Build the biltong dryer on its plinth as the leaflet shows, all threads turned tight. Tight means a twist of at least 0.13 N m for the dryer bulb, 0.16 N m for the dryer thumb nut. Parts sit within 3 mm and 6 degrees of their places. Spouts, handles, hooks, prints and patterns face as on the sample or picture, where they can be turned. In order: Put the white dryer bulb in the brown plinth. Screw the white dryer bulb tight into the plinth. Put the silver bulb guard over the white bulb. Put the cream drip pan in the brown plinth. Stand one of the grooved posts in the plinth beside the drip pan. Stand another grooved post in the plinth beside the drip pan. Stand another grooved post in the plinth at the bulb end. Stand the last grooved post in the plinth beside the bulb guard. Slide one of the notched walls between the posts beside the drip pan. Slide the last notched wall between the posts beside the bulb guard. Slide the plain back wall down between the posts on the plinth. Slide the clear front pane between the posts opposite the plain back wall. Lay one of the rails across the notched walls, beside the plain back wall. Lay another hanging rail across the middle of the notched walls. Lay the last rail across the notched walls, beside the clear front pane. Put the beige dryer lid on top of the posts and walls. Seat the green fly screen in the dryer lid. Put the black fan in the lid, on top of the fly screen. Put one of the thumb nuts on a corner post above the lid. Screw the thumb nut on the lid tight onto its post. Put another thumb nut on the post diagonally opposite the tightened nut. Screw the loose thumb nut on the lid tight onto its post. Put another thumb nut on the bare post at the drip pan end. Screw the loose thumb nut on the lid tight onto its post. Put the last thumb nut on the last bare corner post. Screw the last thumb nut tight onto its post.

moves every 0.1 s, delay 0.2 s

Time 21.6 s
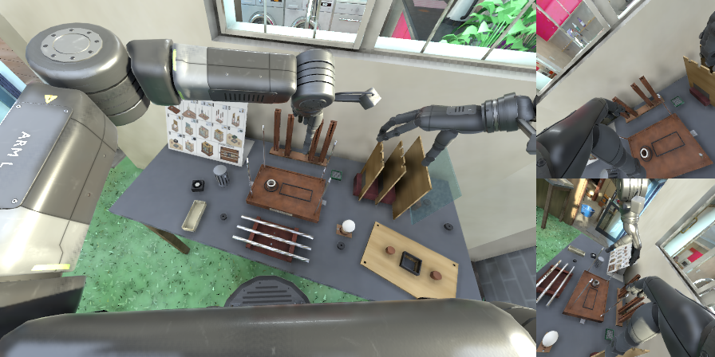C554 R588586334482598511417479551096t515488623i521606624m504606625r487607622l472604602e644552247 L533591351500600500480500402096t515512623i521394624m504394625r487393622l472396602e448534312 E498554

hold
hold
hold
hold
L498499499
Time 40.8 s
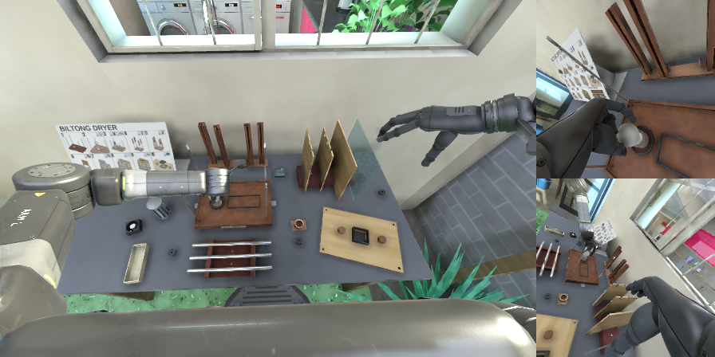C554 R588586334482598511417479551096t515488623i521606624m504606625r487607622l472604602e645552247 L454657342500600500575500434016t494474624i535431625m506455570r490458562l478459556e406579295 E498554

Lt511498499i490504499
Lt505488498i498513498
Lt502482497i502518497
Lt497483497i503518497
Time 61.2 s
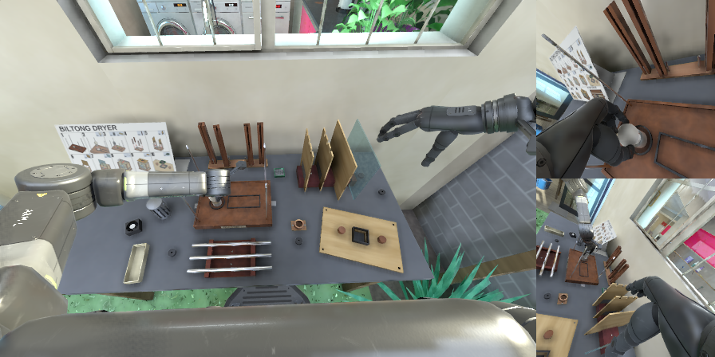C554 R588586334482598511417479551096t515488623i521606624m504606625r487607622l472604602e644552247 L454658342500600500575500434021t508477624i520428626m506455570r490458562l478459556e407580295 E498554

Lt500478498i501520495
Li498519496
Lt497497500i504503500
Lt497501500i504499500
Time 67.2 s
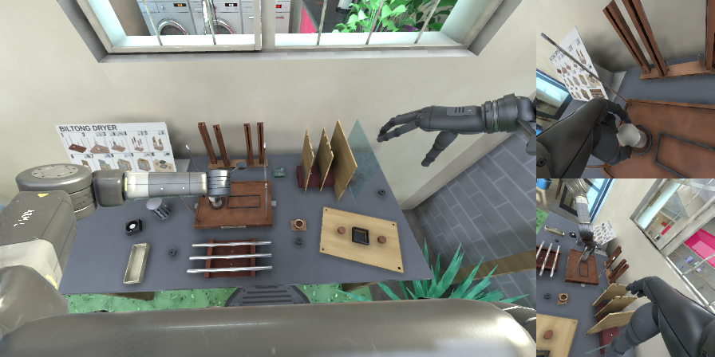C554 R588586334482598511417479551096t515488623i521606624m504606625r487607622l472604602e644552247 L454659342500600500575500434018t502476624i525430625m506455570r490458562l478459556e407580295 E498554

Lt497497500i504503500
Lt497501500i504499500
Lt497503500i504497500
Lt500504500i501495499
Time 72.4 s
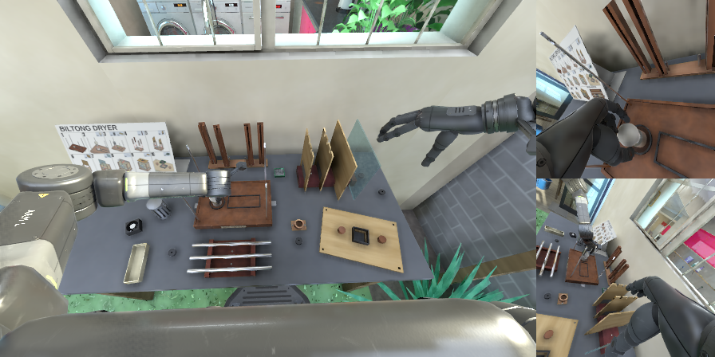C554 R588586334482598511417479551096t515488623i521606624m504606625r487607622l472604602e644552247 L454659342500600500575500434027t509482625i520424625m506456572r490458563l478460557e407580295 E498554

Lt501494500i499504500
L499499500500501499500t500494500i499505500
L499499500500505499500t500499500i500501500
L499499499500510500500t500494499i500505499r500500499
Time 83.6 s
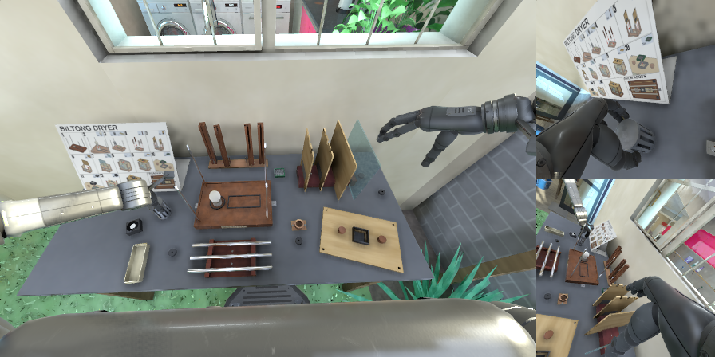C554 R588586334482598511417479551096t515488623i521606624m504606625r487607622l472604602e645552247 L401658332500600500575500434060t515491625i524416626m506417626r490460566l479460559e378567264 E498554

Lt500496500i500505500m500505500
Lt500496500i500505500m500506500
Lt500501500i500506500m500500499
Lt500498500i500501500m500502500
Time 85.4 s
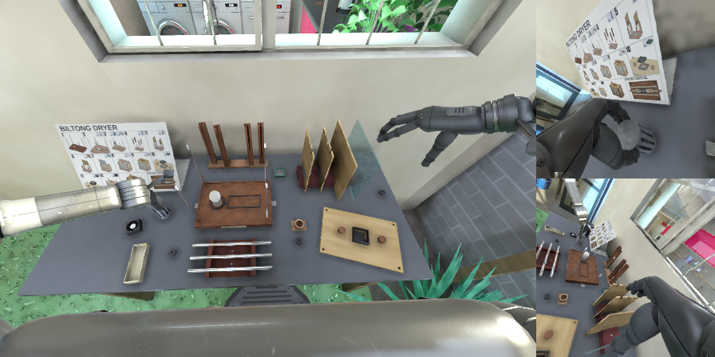C554 R588586334482598511417479551096t515488623i521606624m504606625r487607622l472604602e645552247 L401656332500600500575500434048t515487624i524424625m506424625r490459558l479459552e377566263 E498554

L530475505r500498499
L538476506
L543475508
L544474508e517496530
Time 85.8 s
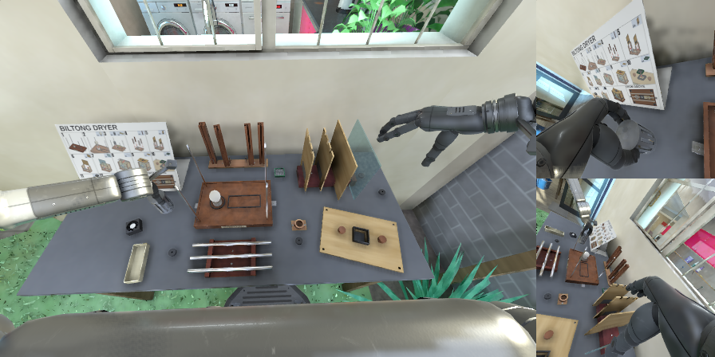C554 R588586334482598511417479551096t515488623i521606624m504606625r487607622l472604602e645552247 L409646333500600500575500434048t515487624i524424625m506424625r490458556l478458551e378564266 E498554

L545474508e520495532
L544475508e523496532
L543476508e525497531
L540477507e525497528
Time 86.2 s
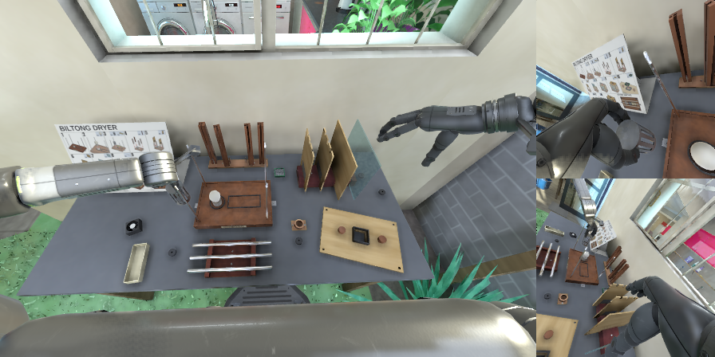C554 R588586334482598511417479551096t515488623i521606624m504606625r487607622l472604602e645552247 L428635337500600500575500434048t515487624i524424625m506424625r490457556l478458551e385562278 E498554

L536480506e524496525
L532486505e524498522
L523499504e518503515
L513512502e513508509
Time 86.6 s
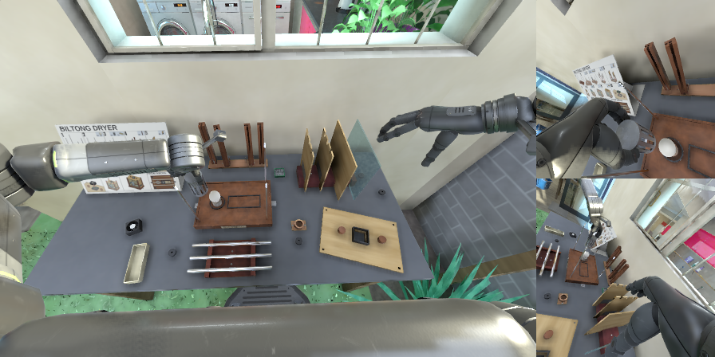C554 R588586334482598511417479551096t515488623i521606624m504606625r487607622l472604602e645552247 L446626340500600500575500434048t515487624i524424625m506424625r490457556l478458551e395561291 E498554

L505516500e506507504
L501513500e502506501
L499507500
L499504499
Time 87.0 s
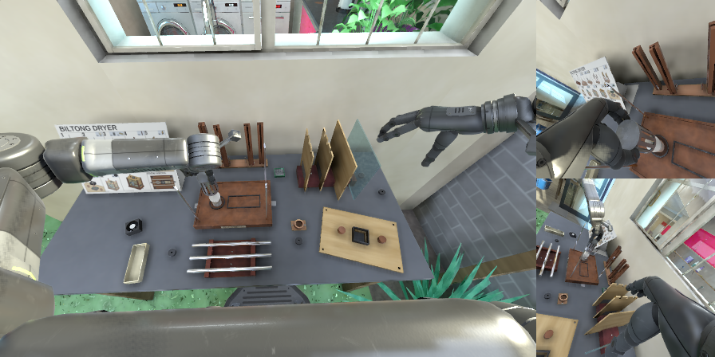C554 R588586334482598511417479551096t515488623i521606624m504606625r487607622l472604602e644552247 L453629342500600500575500434048t515487624i524424625m506424625r490457556l478458551e401563296 E498554

hold
hold
hold
hold
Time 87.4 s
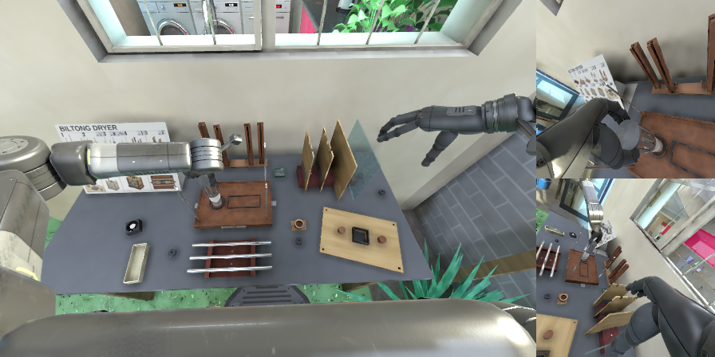C554 R588586334482598511417479551096t515488623i521606624m504606625r487607622l472604602e645552247 L454631342500600500575500434048t515487624i524424625m506424625r490457556l478458551e402565296 E498554

hold
L498499499
hold
hold
L499499499
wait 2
L498503499500500498500
L498508499500500497500
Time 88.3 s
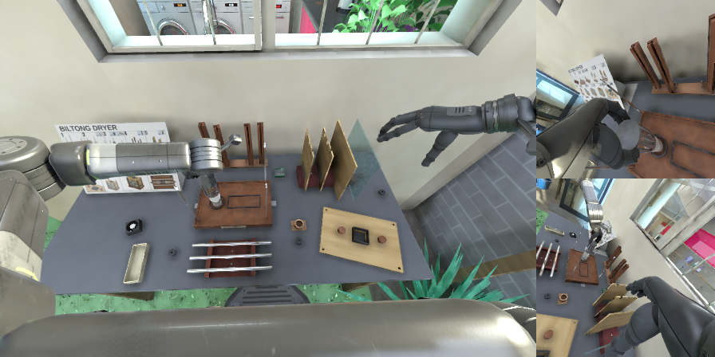C554 R588586334482598511417479551096t515488623i521606624m504606625r487607622l472604602e645552247 L453631342500600500575500434048t515487624i524424625m506424625r490457556l478458551e401565296 E498554

L498513499
L498517500
L499519500
L499519499
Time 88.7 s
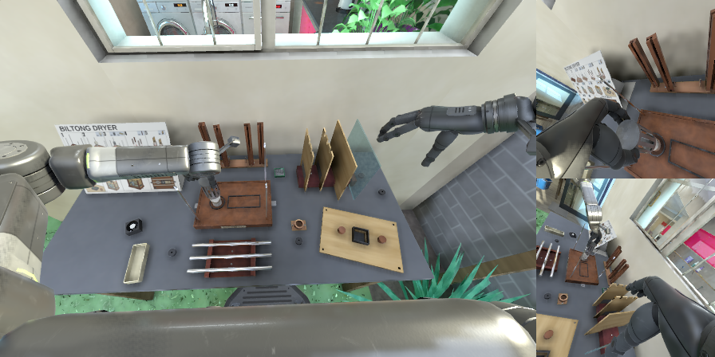C554 R588586334482598511417479551096t515488623i521606624m504606625r487607622l472604602e645552247 L453635342502600500575498434048t515487624i524424625m506424625r490457556l478458551e401567295 E498554

L500518499
L499519500e504507501
L499516500
L499512499
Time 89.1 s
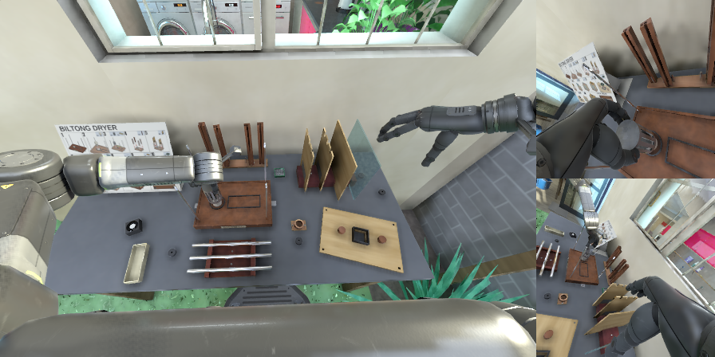C554 R588586334482598511417479551096t515488623i521606624m504606625r487607622l472604602e645552247 L453644342502600500575498434048t515487624i524424625m506424625r490457556l478458551e402571294 E498554

L499506499
hold
hold
L499499499500500499500
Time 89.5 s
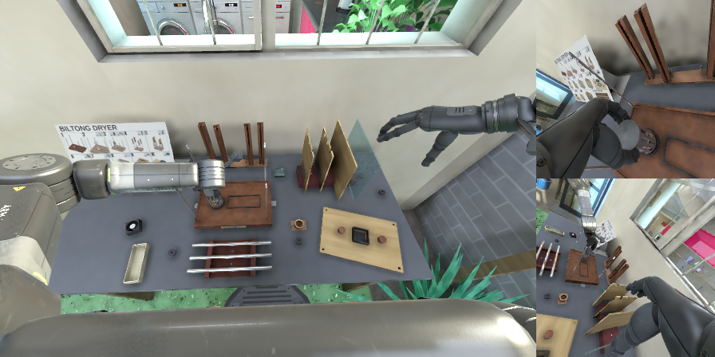C554 R588586334482598511417479551096t515488623i521606624m504606625r487607622l472604602e645552247 L453649342502600500575498434048t515487624i524424625m506424625r490457556l478458551e403574295 E498554

L498501500499500498500
L498502501497500498500
L498502501497500498500
L498501501498500497500
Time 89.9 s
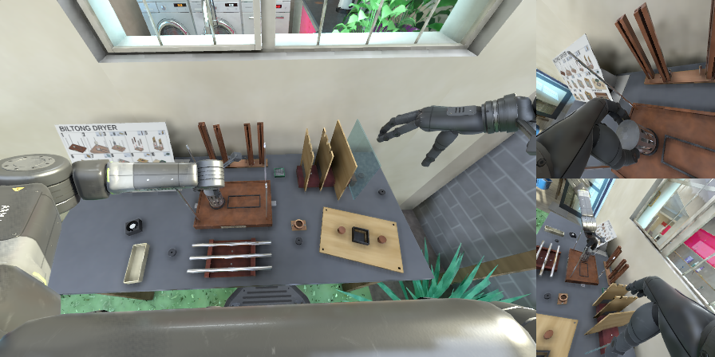C554 R588586334482598511417479551096t515488623i521606624m504606625r487607622l472604602e645552247 L453650342504600499575497434048t515487624i524424625m506424625r490457556l478458551e403574294 E498554

L498502500
L498502499
L498501500
L498500501500500501500
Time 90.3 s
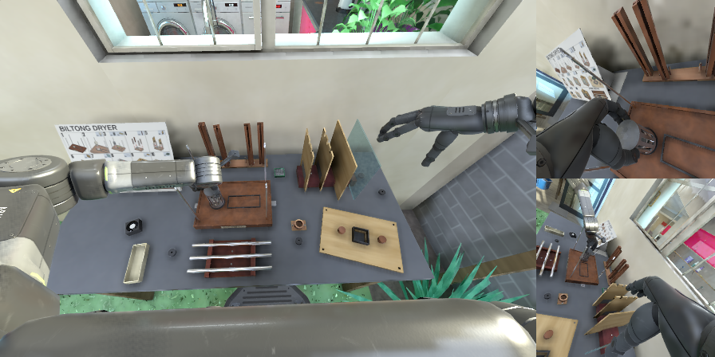C554 R588586334482598511417479551096t515488623i521606624m504606625r487607622l472604602e645552247 L453651342507600496575492434048t515487624i524424625m506424625r490457556l478458551e402574294 E498554

L499500500501500502500
L500501498502500502500
L501502497502500502500
L501501498502500502500
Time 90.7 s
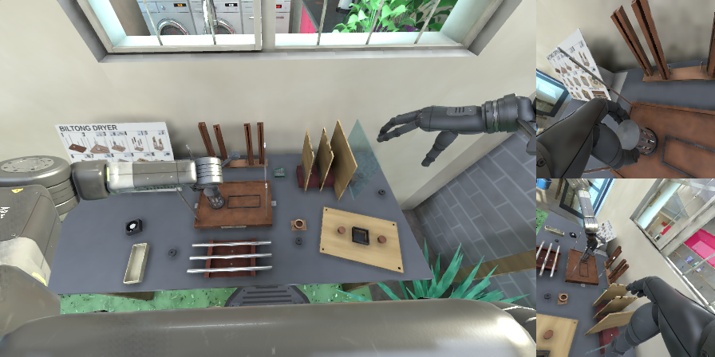C554 R588586334482598511417479551096t515488623i521606624m504606625r487607622l472604602e645552247 L452651343505600496575494434048t515487624i524424625m506424625r490457556l478458551e403574294 E498554

L501501498
L500502499
hold
hold
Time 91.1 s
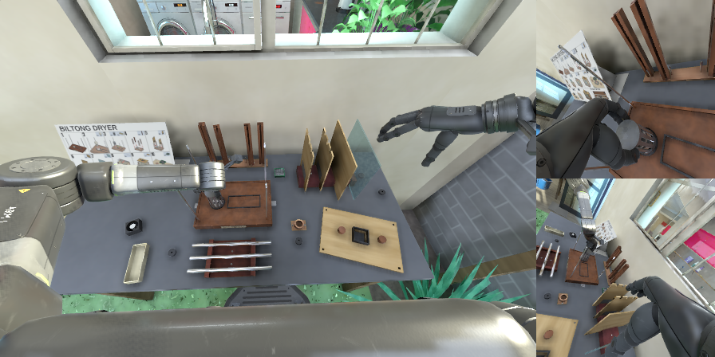C554 R588586334482598511417479551096t515488623i521606624m504606625r487607622l472604602e645552247 L453652342503600499575497434048t515487624i524424625m506424625r490457556l478458551e404575294 E498554

L499501499t500490499i500504500m500505499
Lt500497500i500501500m500502500
Lt500501500i500499500m500499500
Lt500501500i500499500
Lt500502500i500498500m500498500
Lt500502500i500497500m500497500
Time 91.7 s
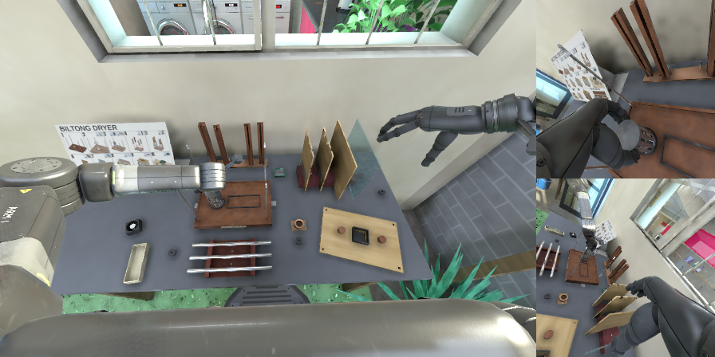C554 R588586334482598511417479551096t515488623i521606624m504606625r487607622l472604602e645552247 L453653342503600499575497434049t515488625i524423625m506424625r490457556l478458551e404576295 E498554

Lt500505500i500493500m500492500r500501501l500501501
Lt500508500i500489500m500489500r500501502
Lt500506500m500491500r500502506l501502505
Lt500503500r500501504l501501504
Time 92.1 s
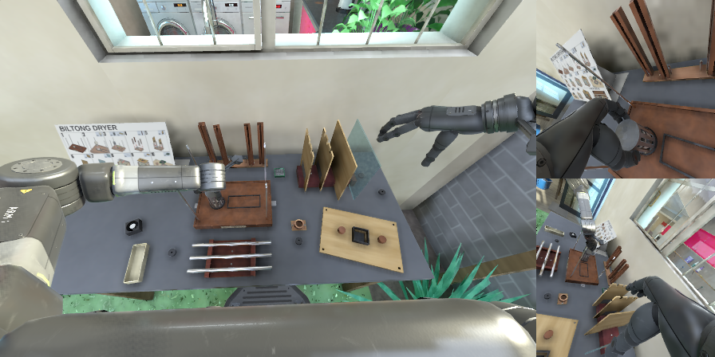C554 R588586334482598511417479551096t515488623i521606624m504606625r487607622l472604602e645552247 L453653342503600499575497434056t515491625i524419625m506420625r490457556l478458551e404576294 E498554

Lm500498500r500503505
Lr500502503l501501503
Lr500501503
Lr500500502l500501503
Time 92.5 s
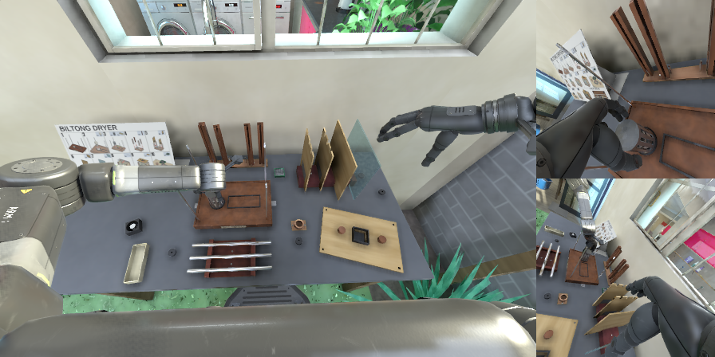C554 R588586334482598511417479551096t515488623i521606624m504606625r487607622l472604602e645552247 L453653342503600499575497434070t515496625i524411625m506411625r490459561l479460555e404576295 E498554

hold
Lr500499501
Lr500499501
L499498500r500499501
L499492499
L499483499t500498500i500504500m500503500r500500501l500500501
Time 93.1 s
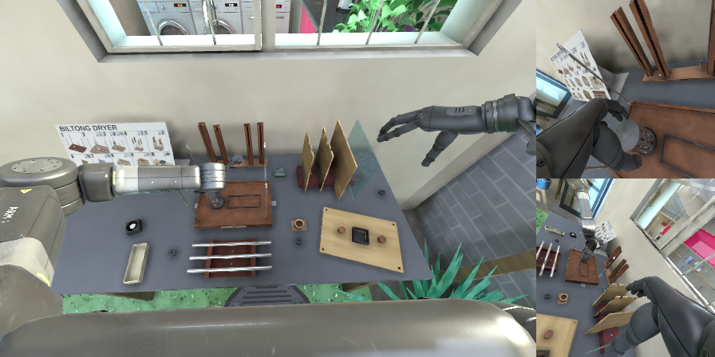C554 R588586334482598511417479551096t515488623i521606624m504606625r487607622l472604602e645552247 L453653342503600499575497434071t515496625i524411625m506411625r490460565l479461559e404576295 E498554

L499470500500503500500t500496500m500504500e493481501
L499459500500507500500t500496500i500504500m500504500
L498453499500512500500t500498500m500501500
L498452499499516499500t500494500i500504500m500503500r500500498l501499499
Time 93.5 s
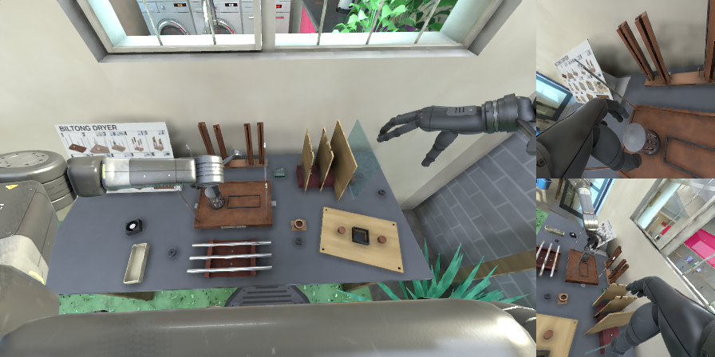C554 R588586334482598511417479551096t515488623i521606624m504606625r487607622l472604602e645552247 L453643342503600499573497431065t515494625i524414625m506414625r490460566l478461560e402572295 E498554

L499453499499518499500t500499500i500501500m500501500r499500500l501499500e484472490
L499453500499518500500t500495500i500502500m500503500r500500499l500500499e484472489
L498455499499518500500t500501500i500498500m500499500r500500501l500500501e485475487
L497457498499518499500e484476484
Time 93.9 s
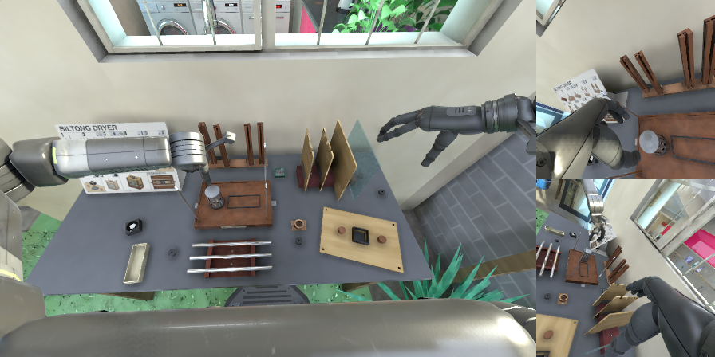C554 R588586334482598511417479551096t515488623i521606624m504606625r487607622l472604602e645552247 L453623342503600497554496416059t515490625i524417625m506416625r490460565l479461559e395560291 E498554

L495464495499518500500e482484481
L492472492499518500500e482489479
L488481489499518500500e481492473
L485487486500518500500
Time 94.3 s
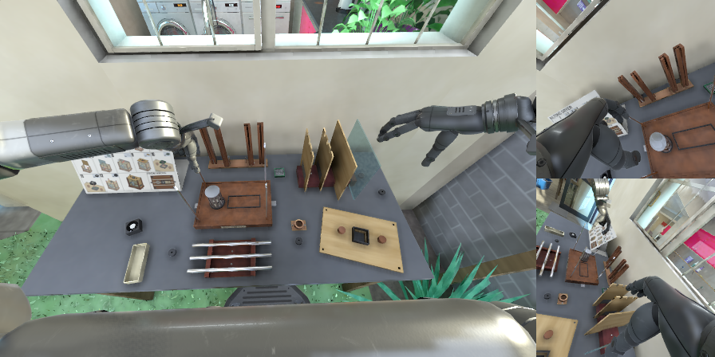C554 R588586334482598511417479551096t515488623i521606624m504606625r487607622l472604602e645552247 L452606340501600496529495404060t515491625i524415625m506415625r490460566l479461560e388550284 E498554

L482496483499518500500
L479504480499518500500
L475513476499518500500
L473519473499518500500
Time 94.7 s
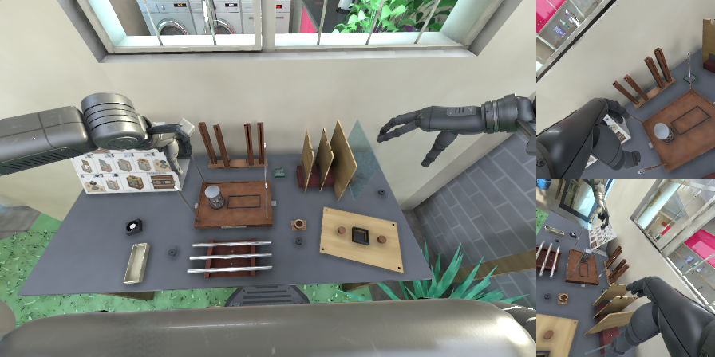C554 R588586334482598511417479551096t515488623i521606624m504606625r487607622l472604602e645552247 L445602334500600494502494400061t515491625i524415625m506415625r490460566l479461560e380548271 E498554

L473522473499518500500
L472523473499518500500
L471524472499518500500
L472524472499518501500
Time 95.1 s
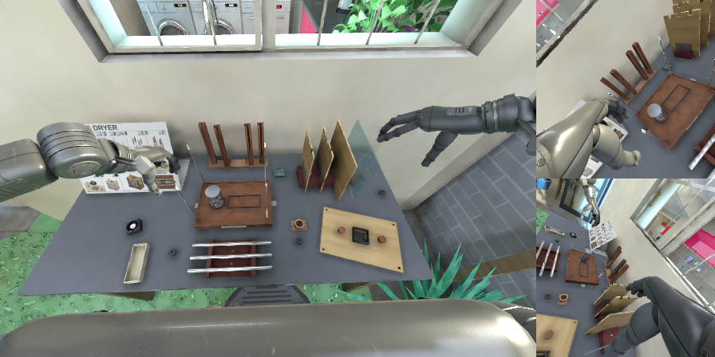C554 R588586334482598511417479551096t515488623i521606624m504606625r487607622l472604602e645552247 L434610322498600493474493404061t515491625i524415625m506415625r490460566l479461560e372552251 E498554

L472524472499518501500
L472524473500518500500
L471524472500518501500
L471524473499518501500
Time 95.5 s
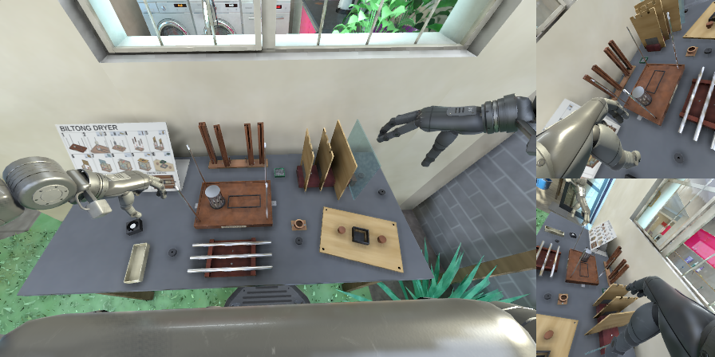C554 R588586334482598511417479551096t515488623i521606624m504606625r487607622l472604602e645552247 L422621309496600493450492414061t515491625i524415625m506415625r490460566l479461560e370553231 E498554

L472524473499519501500e502499478
L473524473499519501500e502501481
L473524473499519501500e501501486
L473525474499519501500e501500491
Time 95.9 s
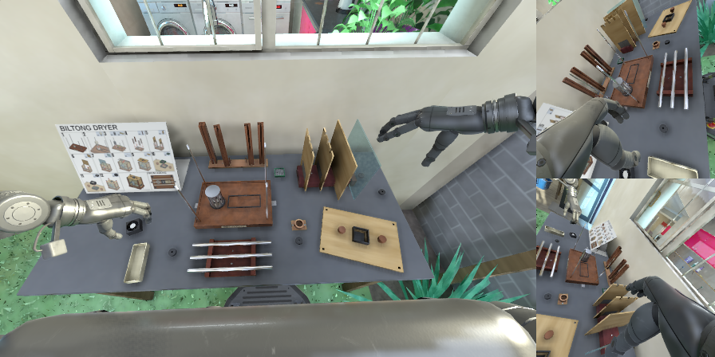C554 R588586334482598511417479551096t515488623i521606624m504606625r487607622l472604602e645552247 L410632297493600494428491431061t515491625i524415625m506415625r490460566l479461560e371552218 E498554

L476528477499519501500e499500499
L481532481499519501500e498502509
L486535487500518501500
L491536492500517501500
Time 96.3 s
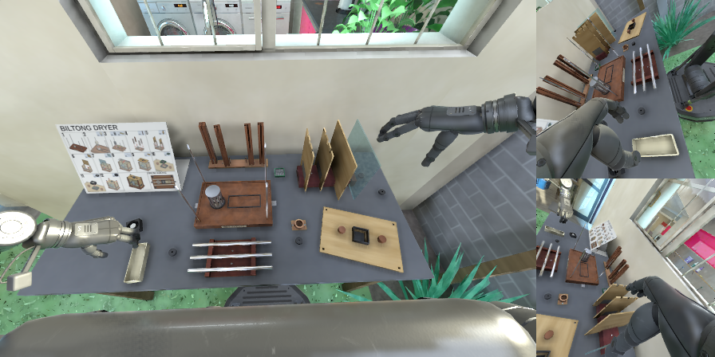C554 R588586334482598511417479551096t515488623i521606624m504606625r487607622l472604602e645552247 L399644285490599495412489454061t515491625i524415625m506415625r490460566l479461560e372552215 E498554

L495533497500515501500
L499529500500513501500
L500522500500509500500
L500513500500506500500
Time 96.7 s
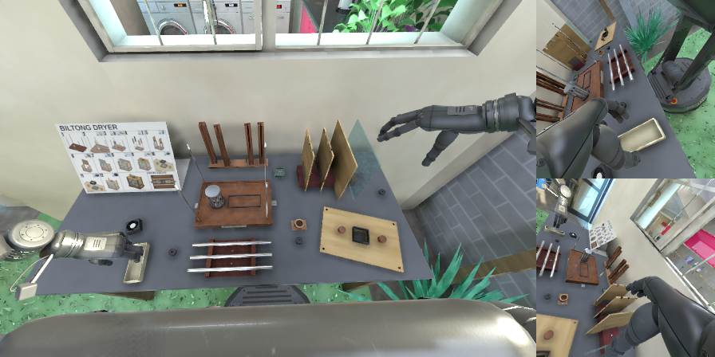C554 R588585334482598511417479551096t515488623i521606624m504606625r487607622l472604602e645552247 L396659282489599498404488476061t515491625i524415625m506415625r490460566l479461560e370554225 E498554

L500506500
hold
hold
hold
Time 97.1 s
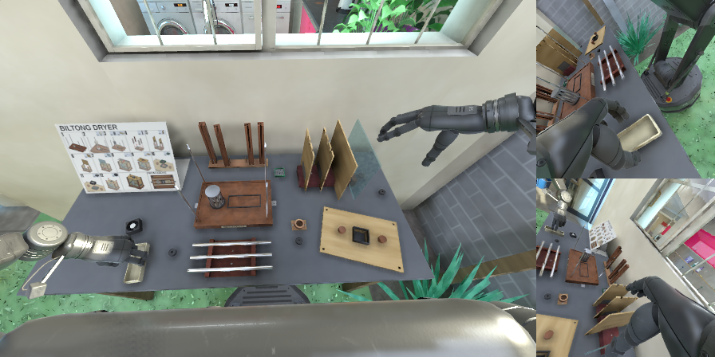C554 R588586334482598511417479551096t515488623i521606624m504606625r487607622l472604602e645552247 L396664282488599498402488484061t515491625i524415625m506415625r490460566l479461560e370556232 E498554

hold
L501499501
L502499502
hold
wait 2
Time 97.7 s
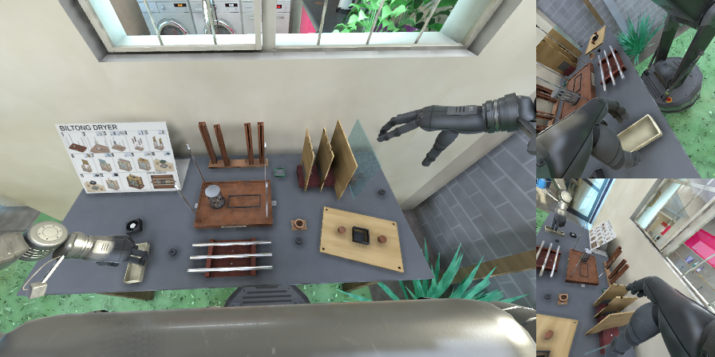C554 R588586334482598511417479551096t515488623i521606624m504606625r487607622l472604602e645552247 L396664282488599498402488483061t515491625i524415625m506415625r490460566l479461560e370556232 E498554

L500505501
L499511501
L499515501
L500518501
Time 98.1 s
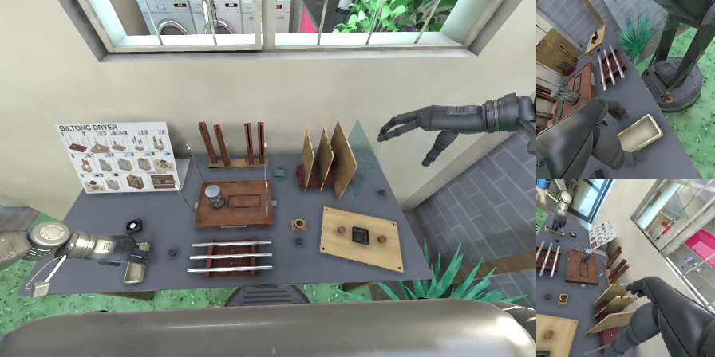C554 R588586334482598511417479551096t515488623i521606624m504606625r487607622l472604602e645552247 L396666282488599498402488483061t515491625i524415625m506415625r490460566l479461560e370556233 E498554

L500516501
L500511500
hold
hold
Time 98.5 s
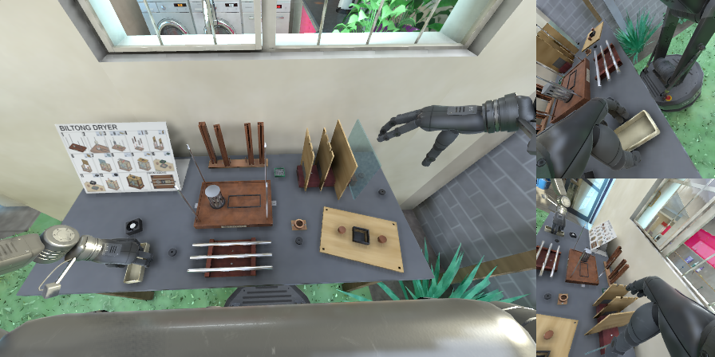C554 R588586334482598511417479551096t515488623i521606624m504606625r487607622l472604602e645552247 L396673282488599498402488483061t515491625i524415625m506415625r490460566l479461560e371559239 E498554

hold
Lt500496500i500506500m500505500
hold
Lt500496500m500505500
Lt500496500i500505500m500505500
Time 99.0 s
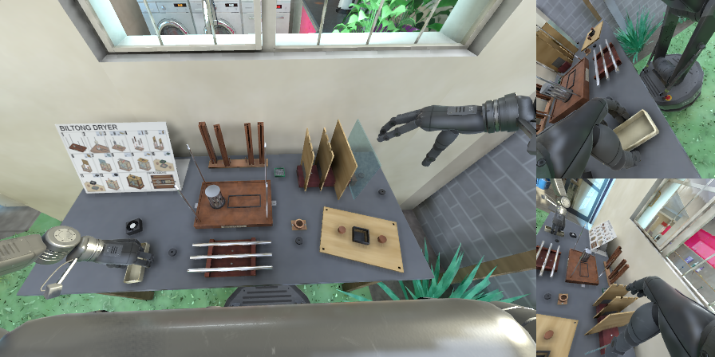C554 R588586334482598511417479551096t515488623i521606624m504606625r487607622l472604602e645552247 L396673282488599498402488483059t515490625i524416625m506416625r490460566l479461560e371559240 E498554

Lt500496500i500505500m500505500
Lt500496500i500505500m500505500
Lt500496500i500505500m500505500
Lt500499500i499500500m500501500
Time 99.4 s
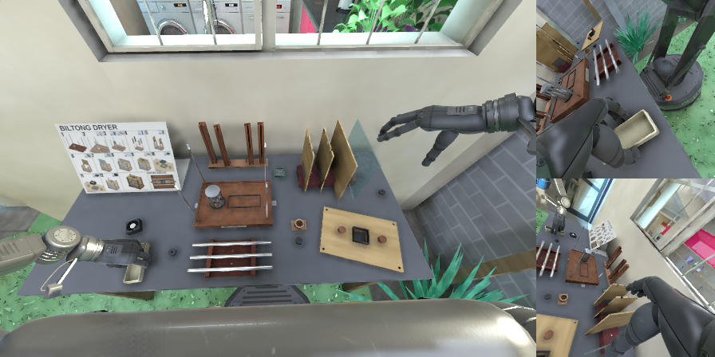C554 R588586334482598511417479551096t515488623i521606624m504606625r487607622l472604602e645552247 L396673282488599498402488483047t515485625i524423625m506423625r490460566l479461560e371559240 E498554

Lt500494499i500501500m500502499r500500499l500500499
Lt501489498i500503499m500503498r500500497l500500497
Lt501486498i500506499m500505498l501500497
Lm500506499r500500497
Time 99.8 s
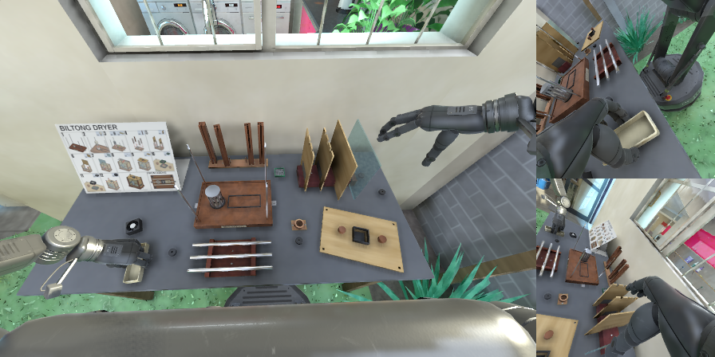C554 R588586334482598511417479551096t515488623i521606624m504606625r487607622l472604602e645552247 L396673282488599498402488483045t515484625i524425625m506425625r490460566l479461560e371559240 E498554

Li499508499m500508499r500500497l501499497
Lt500488498
Lr500500497
Lt500487498r500500497l500500498
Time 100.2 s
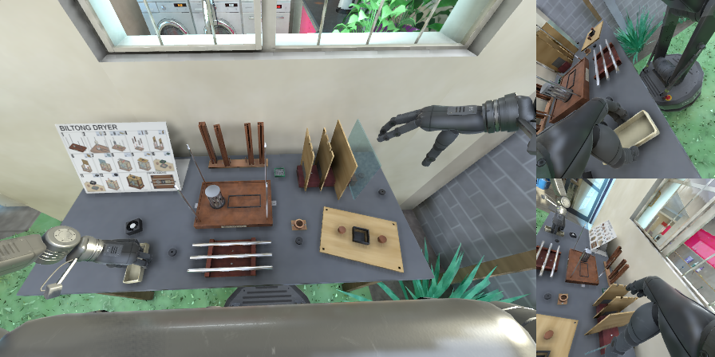C554 R588586334482598511417479551096t515488623i521606624m504606625r487607622l472604602e645552247 L396673282488599498402488483043t516483624i524425625m507425625r490460562l479460556e371559240 E498554

hold
Lm499506498r500499497l500500498
L500497500
L500492500l500499498
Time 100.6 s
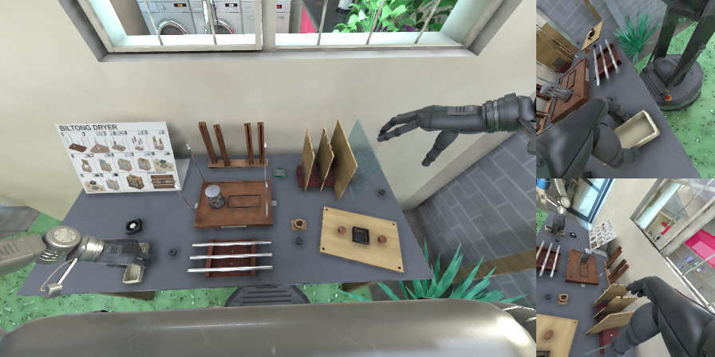C554 R588586334482598511417479551096t515488623i521606624m504606625r487607622l472604602e645552247 L396673282488599498402488483043t515484624i524426625m507426625r490460559l479460553e371559240 E498554

L500485501500501500500
L500477501500503500500r499499499
L501470500499505500500
L502463501499507500500
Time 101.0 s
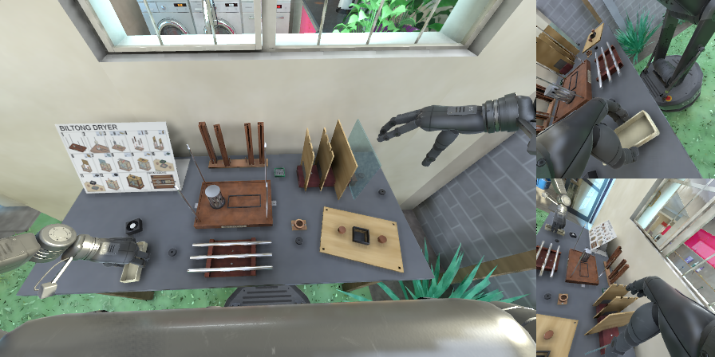C554 R588586334482598511417479551096t515488623i521606624m504606625r487607622l472604602e645552247 L396669282488599499402488485043t515483624i524426625m506425625r490459557l478459551e370558237 E498554

L503458501500511500500r500498499l500499499
L511459503500514500500
L525468505500516500500
L537478508499517500500
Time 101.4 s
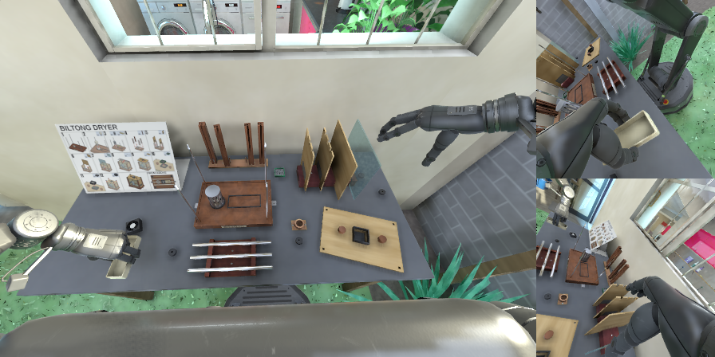C554 R588586334482598511417479551096t515488623i521606624m504606625r487607622l472604602e645552247 L397652282488599500401488498043t515483624i524426625m506425625r490458556l478458551e370554228 E498554

L545487510499516500500
L550491511500515500500
L551493511500515500500
L551494513500516500500
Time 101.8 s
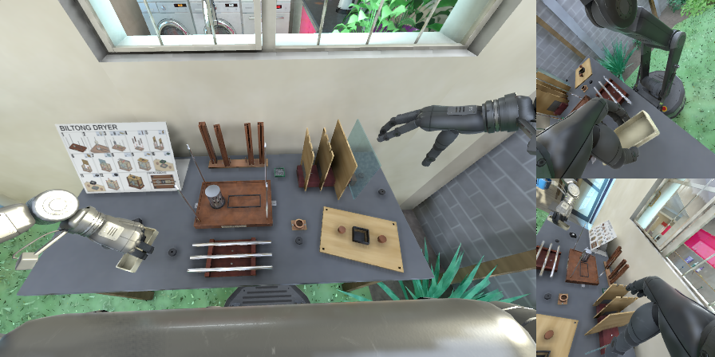C554 R588586334482598511417479551096t515488623i521606624m504606625r487607622l472604602e645552247 L414644286488599503403488523043t515483624i524426625m506425625r490457556l478458550e370555232 E498554

L551493515500516499500
L548493519500516499500
L546493522500517500500
L544493527500517500500
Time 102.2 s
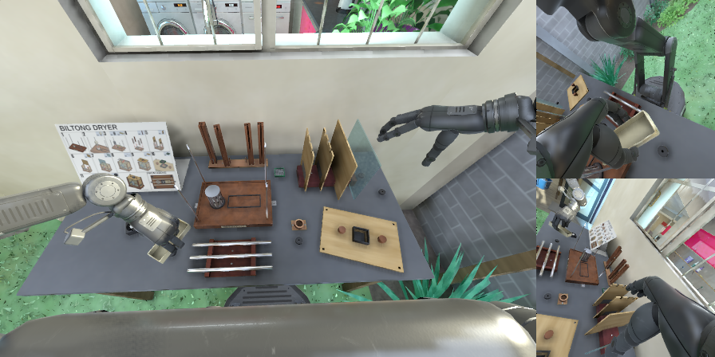C554 R588586334482598511417479551096t515488623i521606624m504606625r487607622l472604602e645552247 L436641293489599505412488545043t515483624i524426625m506425625r490457556l478458550e372558251 E498554

L541492531500517499500
L537492535500516499500e536502551
L535493538500516499500e539498548
L531493540501516500500e542501543
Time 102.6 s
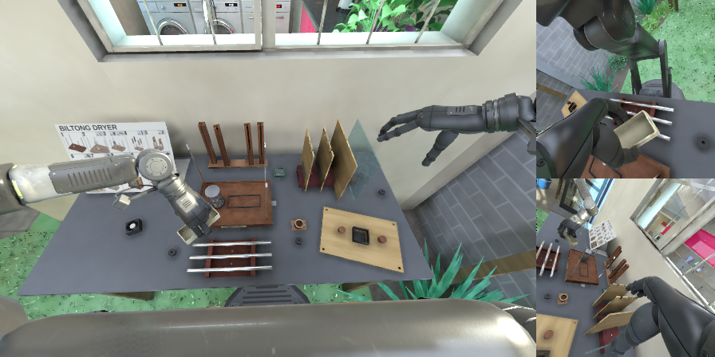C554 R588586334482598511417479551096t515488623i521606624m504606625r487607622l472604602e645552247 L455638305491599508426488567043t515483624i524426625m506425625r490457556l478458550e383561276 E498554

L528493542501516500500e544503538
L526496542500516500500e545503533
L525500541501516500500e548504530
L522509536501517500500e547508524
